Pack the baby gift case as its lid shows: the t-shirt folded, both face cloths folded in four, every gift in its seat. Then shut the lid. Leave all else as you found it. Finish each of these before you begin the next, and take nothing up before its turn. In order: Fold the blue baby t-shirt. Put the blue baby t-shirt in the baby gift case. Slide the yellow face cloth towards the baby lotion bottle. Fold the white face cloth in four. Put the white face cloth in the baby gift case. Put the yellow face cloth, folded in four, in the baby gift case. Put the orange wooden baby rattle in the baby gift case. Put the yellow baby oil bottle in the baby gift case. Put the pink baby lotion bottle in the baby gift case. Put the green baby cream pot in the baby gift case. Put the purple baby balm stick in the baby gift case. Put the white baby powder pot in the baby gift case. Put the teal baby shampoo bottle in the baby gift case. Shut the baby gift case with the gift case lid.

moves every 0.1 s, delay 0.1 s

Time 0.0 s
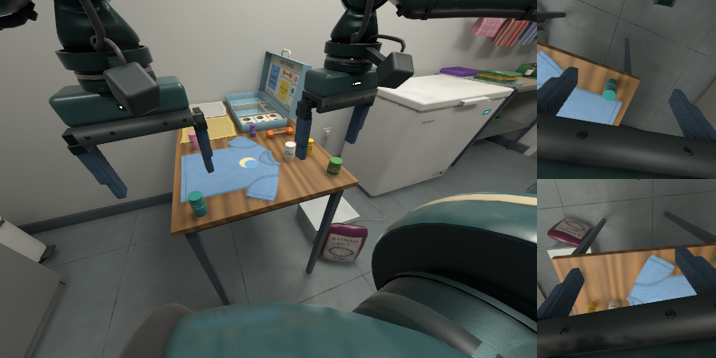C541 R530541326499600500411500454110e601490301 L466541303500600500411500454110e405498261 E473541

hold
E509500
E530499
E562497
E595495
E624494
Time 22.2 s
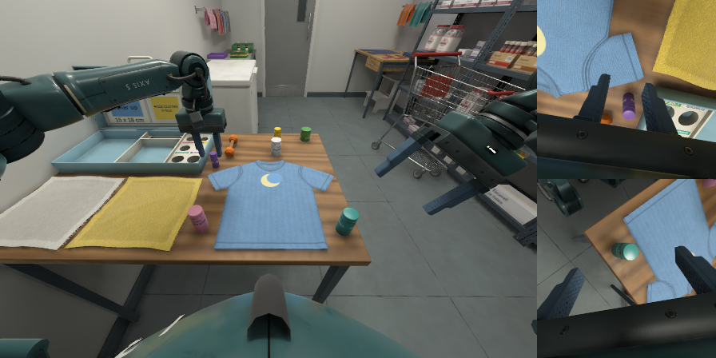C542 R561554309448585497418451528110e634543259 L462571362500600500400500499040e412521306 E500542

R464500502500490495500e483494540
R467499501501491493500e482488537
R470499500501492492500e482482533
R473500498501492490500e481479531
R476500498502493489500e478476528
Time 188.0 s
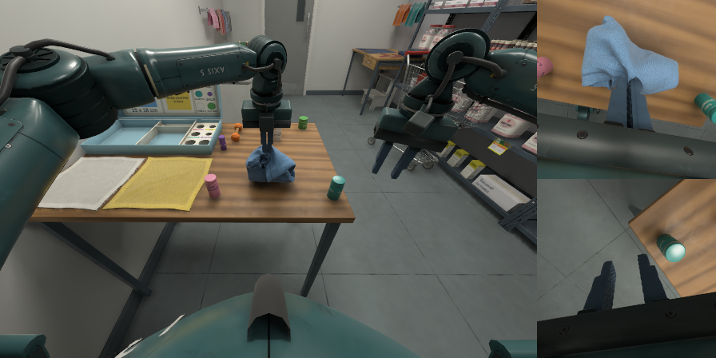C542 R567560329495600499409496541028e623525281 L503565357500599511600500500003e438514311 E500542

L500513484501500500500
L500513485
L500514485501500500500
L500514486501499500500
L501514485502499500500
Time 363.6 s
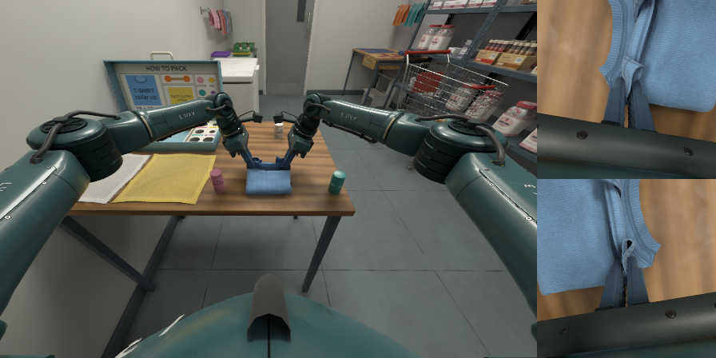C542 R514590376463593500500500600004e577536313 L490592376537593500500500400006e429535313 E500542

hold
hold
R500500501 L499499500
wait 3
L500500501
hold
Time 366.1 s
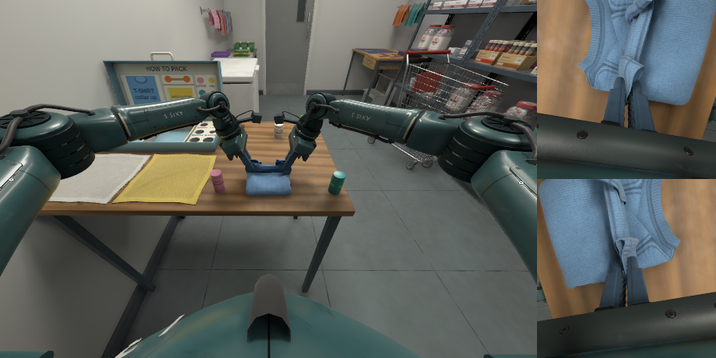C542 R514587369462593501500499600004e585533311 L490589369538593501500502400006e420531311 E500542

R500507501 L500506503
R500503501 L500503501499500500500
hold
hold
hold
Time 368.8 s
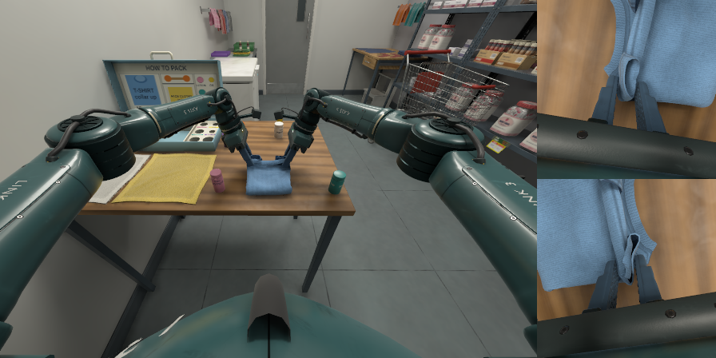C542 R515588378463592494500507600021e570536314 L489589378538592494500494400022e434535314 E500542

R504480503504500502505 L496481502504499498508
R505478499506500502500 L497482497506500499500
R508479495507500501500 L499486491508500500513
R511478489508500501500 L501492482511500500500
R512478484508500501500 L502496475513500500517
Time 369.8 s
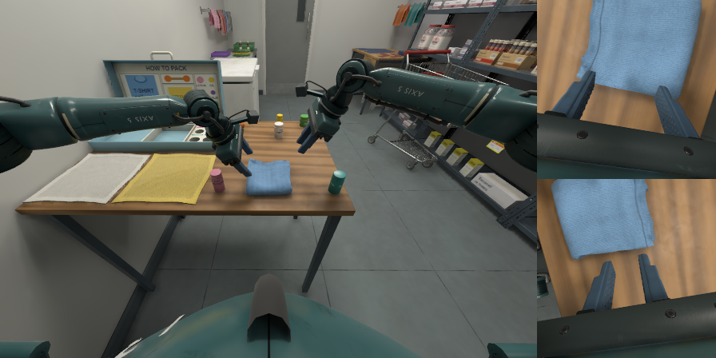C542 R525565367459589520500478598029e599524304 L489579361538587531501533406076e407524304 E500542

R513480483508499501500 L504498472513500501509e486491489
R510484486507500500500 L503499479510501500500e492495493
R506489490504500500500 L502499486506500500500
R503495496502500500500 L501499493503500500500
L500500498
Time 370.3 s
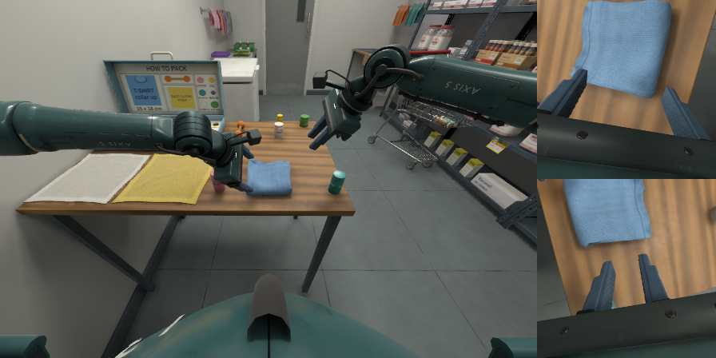C542 R531557360458586530500466594029e610521295 L491579350538580546501550413090e401520299 E500542

hold
hold
L503502498498500501503
L506505496495500501511
L511509494490499501500
L515512493487499501508
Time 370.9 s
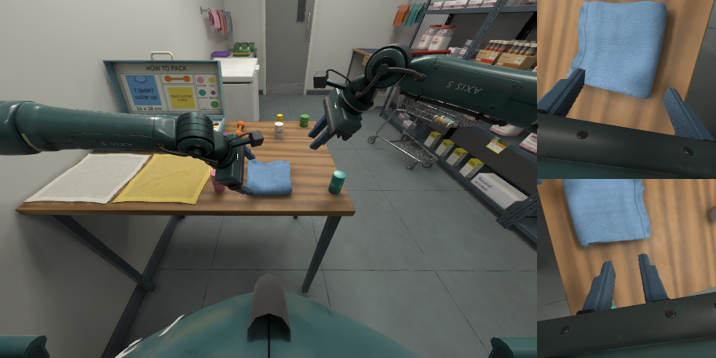C542 R531557360458585531500466594029e611521294 L492580349537582544500547412099e402520299 E500542

L518514492486500502500
L519515491486500502503
L519516491487500501500
L517516493490499500500
L512512496494500500500
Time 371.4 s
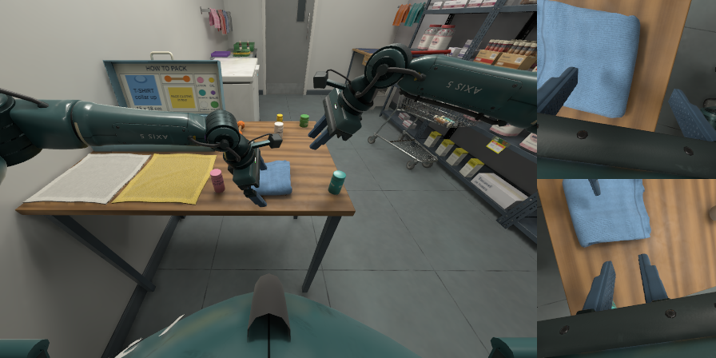C542 R531557360458585531500466594029e611521294 L501587345534591522500524403110e413522306 E500542

L508508498496500500500
L504504499
hold
hold
hold
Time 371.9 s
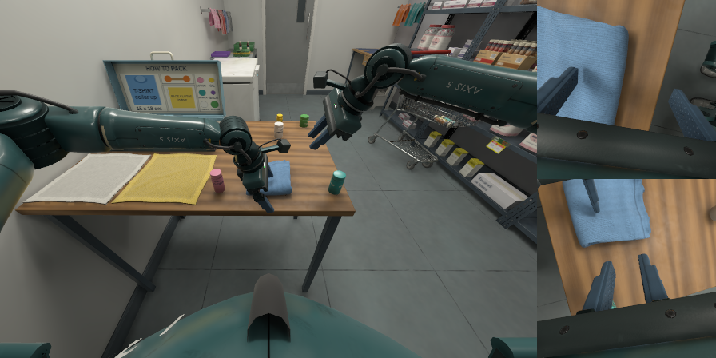C542 R531557360458585531500466594029e611521294 L505591343534593516500517402110e417525309 E500542

L499501499
L499503498
L500504498
L500505497
L500505497
L500505497
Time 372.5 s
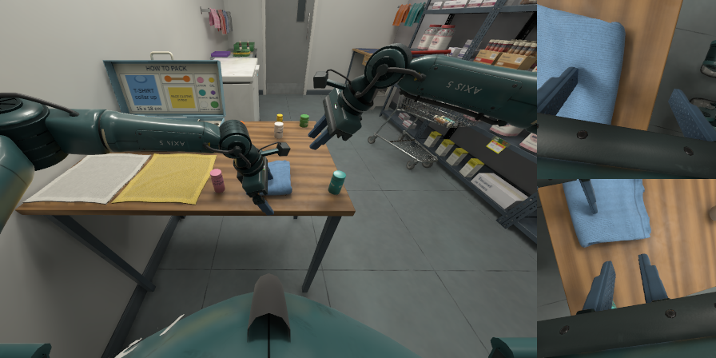C542 R531557360458585531500466594029e611521294 L505593342534593516500517402110e417525308 E500542

L500505497
L500505497e501498500
L500505497
L500504497
L500505497
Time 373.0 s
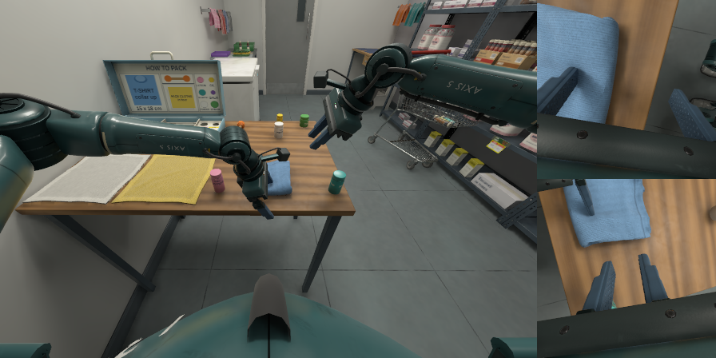C542 R531557360458585531500466594029e611521294 L505595341534593517500517402110e417525309 E500542

L500505498
L500506498
L500506498
L500505499
L500504499
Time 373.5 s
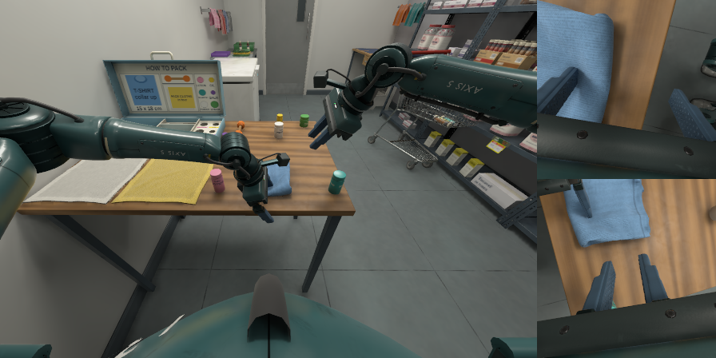C542 R531557360458585531500466594029e611521294 L505598340534592517500518402110e417527309 E500542

L500500500500500500500
hold
hold
hold
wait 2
L500502498502500501500
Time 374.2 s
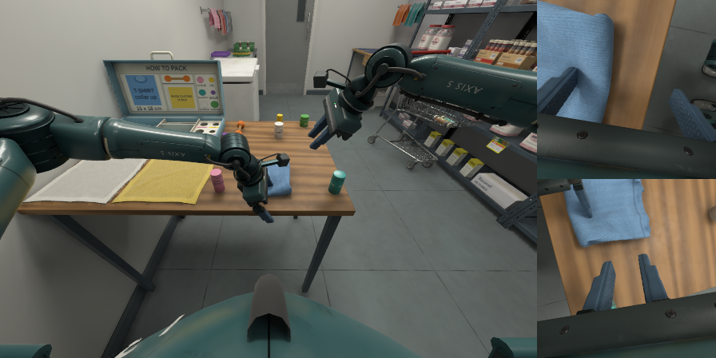C542 R531557360458585531500466594029e611521294 L505598340534592517500518402110e417527309 E500542

L500503496504500501500
L500504492507500500500
L500506490510500500496
L500506489512500500500
L500505489512500500493
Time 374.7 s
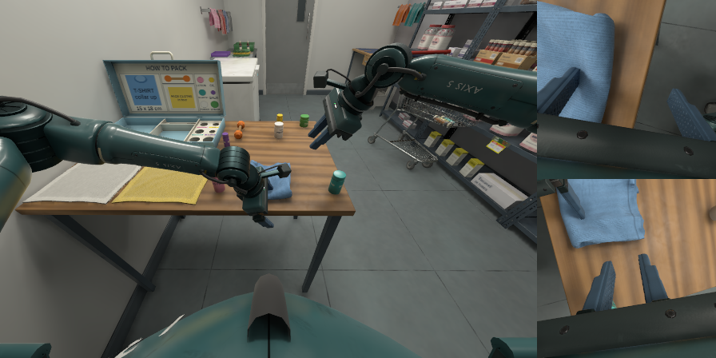C542 R531557360458585531500466594029e611521294 L505600337534589529500531405106e416526308 E500542

L500505489512500500500
L500505488513500500493
L500504488513500501500
L500504488513500501492e506511503
L500503490512500500500e507510503
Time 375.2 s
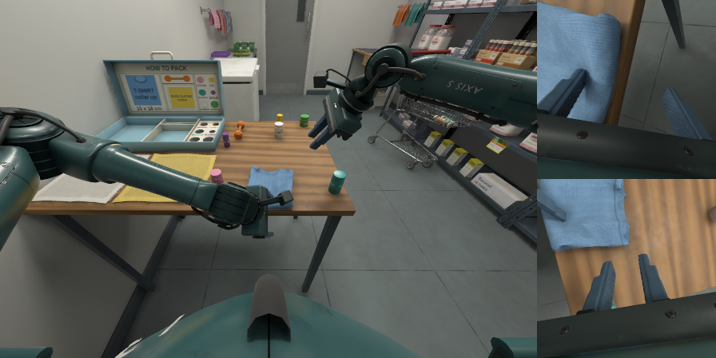C542 R531557360458585531500466594029e611521294 L505601330533580550500554416089e416530309 E500542

L501502491511500500487
L500500495507500500500
L500498499503500500481
L500497502
L500496503499500501480
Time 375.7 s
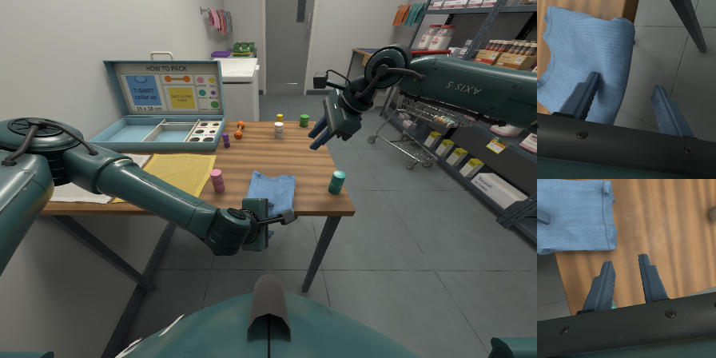C542 R531557360458585531500466594029e611521294 L505601328534571562500566425059e418534310 E500542

L499496504
L499495503499500500481
L500495503
L500495503499500500489
L500495503
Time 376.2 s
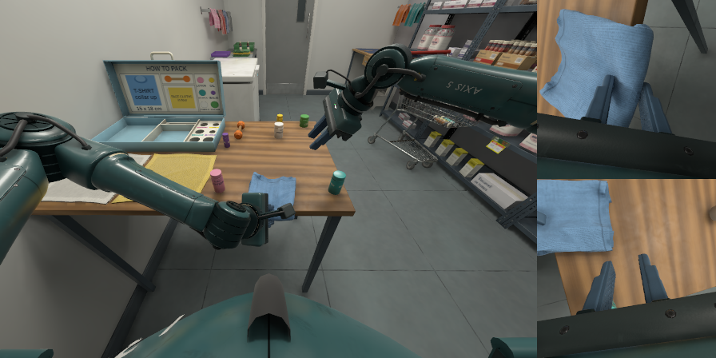C542 R531557360458585531500466594029e611521294 L505598329534571561500565424026e418532310 E500542

L499497503500500501497
L500498502500500500490
L500499501500500500500
L500500500500500500509
hold
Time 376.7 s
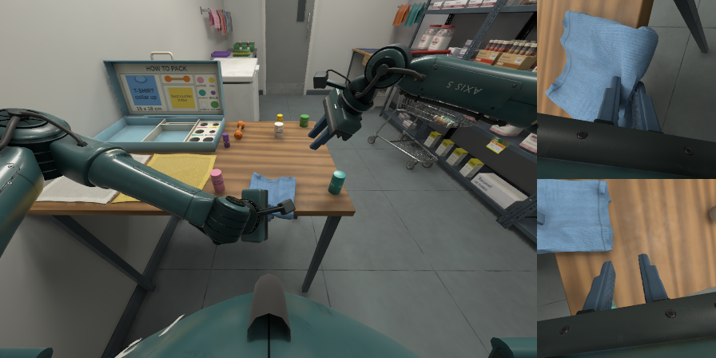C542 R531557360458585531500466594029e611521294 L505597330534571561500565424015e417530309 E500542

hold
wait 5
L500500499
hold
hold
hold
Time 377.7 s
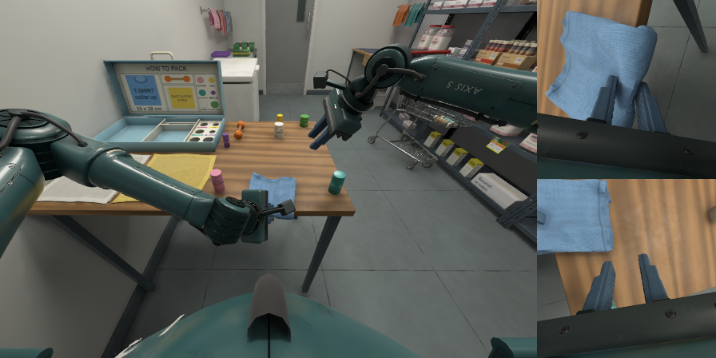C542 R531557360458585531500466594029e611521294 L505597330534571561500565424024e417530309 E500542

L501498503500500500490
L501495506500500500490
L500493506500500500490
L500494505500500500493
L500496503501500500494
hold
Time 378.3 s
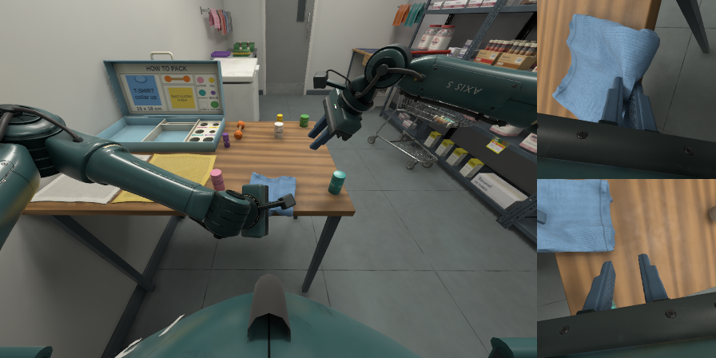C542 R531557360458585531500466594029e611521294 L505594332534571561500565424008e417529309 E500542

L500499500
L500498500
hold
hold
hold
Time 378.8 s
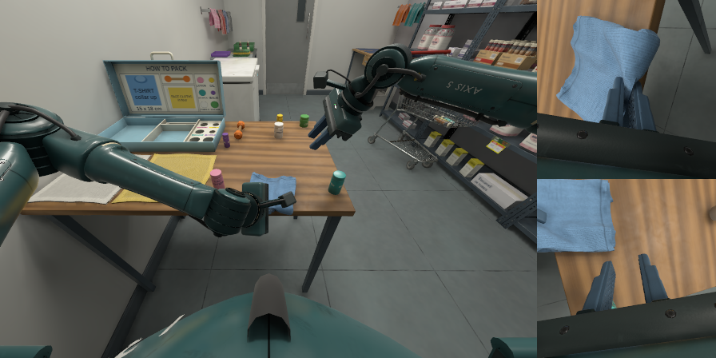C542 R531557360458585531500466594029e611521294 L505593332534571562500566425008e417528309 E500542

R502499499 L500497500499500499500
R504497499 L500493501497500499500
R506495498 L500487502496500500500e498485497
R508494497 L500481504495500500500e497479495
R511492496 L500476505493500500500
R514491495 L499473506492500500500
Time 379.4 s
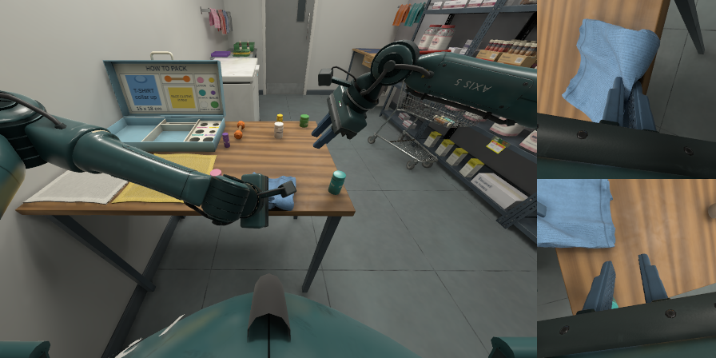C542 R533555359458585531500466594029e612520293 L505588333534574558500561421008e415523307 E500542

R515491495 L500471507491500500500
R515493494 L500472509491500500500
R515494494500500499500 L500473511491500499500
R515495494 L500474512492500499500
R515495494500501498500 L500474513492500500500
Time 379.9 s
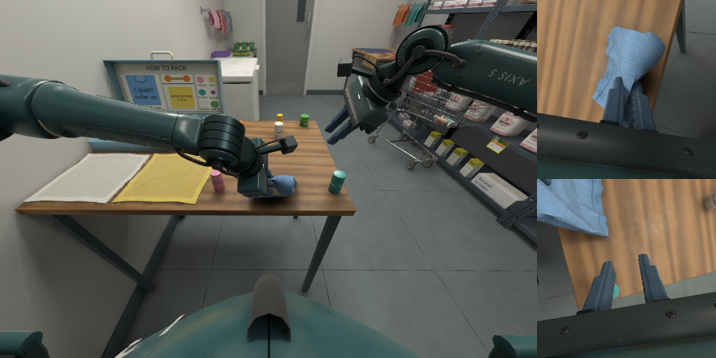C542 R541551356459586531500466594029e617520288 L505573337534582545500548412008e413513304 E500542

R515495494500501498500 L500474513491500500500
R514495494500500498500 L499475513491500500500
R515496494500500498500 L498475514491500500500
R515496494500501498500 L497475514492500500500
R515496494500501498500 L496475513492500500500
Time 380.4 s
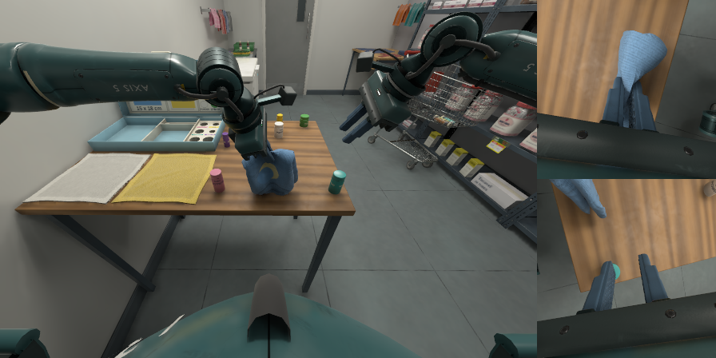C542 R549548353462587532499466594029e621520283 L505559345535588531500533406008e414509303 E500542

R512497494500501498500 L495478511493500500500
R510498495499501498500 L495482510494500500500
R507498496 L495488508496499500500
R505498498500500499500 L497492505497499500500
L499496502
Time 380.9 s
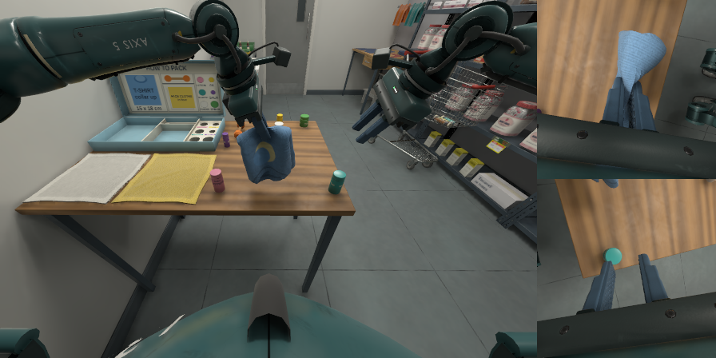C542 R555547350465588532500466594029e623520279 L502549350535591521501522402008e417508304 E500542

Le501496499
hold
hold
hold
hold
